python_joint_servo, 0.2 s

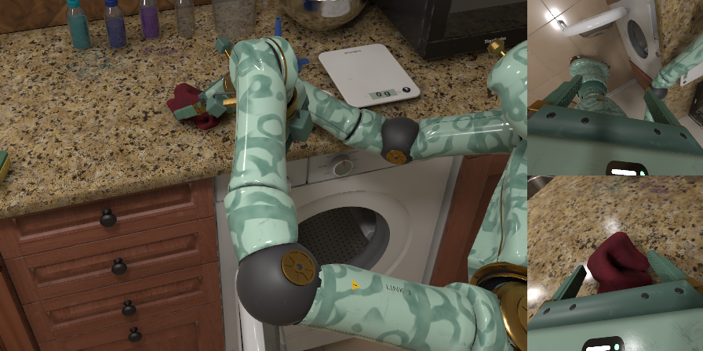R joints 74 -6 -13 58 14 -79 43, 814 -142 949, 80 -6 -59, -9 -100 -1, 110. L joints 133 36 -89 95 -89 110 -146, 477 101 1117, -6 -31 -95, 9 -95 31, 110. Torso joints 217. Camera 141 804 1803, 35 -64 -68, -88 -48 0
right.servo_j([1.287, -0.113, -0.227, 1.013, 0.237, -1.382, 0.757])
right.gripper.move(0.110)
left.servo_j([2.318, 0.620, -1.554, 1.659, -1.545, 1.915, -2.549])
left.gripper.move(0.110)
torso.move(0.217)

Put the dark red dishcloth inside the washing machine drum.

right.servo_j([1.304, -0.104, -0.247, 0.921, 0.216, -1.288, 0.749])
right.gripper.move(0.070)
